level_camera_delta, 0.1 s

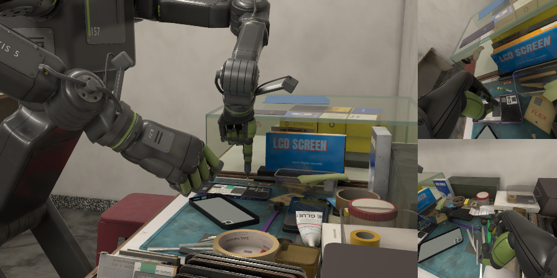R -31 214 699, 20 76 61, 95 0 -30, 16, tips 17 25 107, 17 69 108, 6 44 74, -10 40 66, -21 39 59. L 82 257 1013, 8 100 6, 6 6 -100, 2, tips 17 -34 124, 16 -56 126, 6 -45 62, -10 -44 55, -20 -38 54. Base. Camera 349, 0 21 98, 100 1 0

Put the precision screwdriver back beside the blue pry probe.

R500500500500500500501t500499500i500501500m500500499l500500500 L500501500500499500498t501482494i504519492r500500500l501500500 B500500500
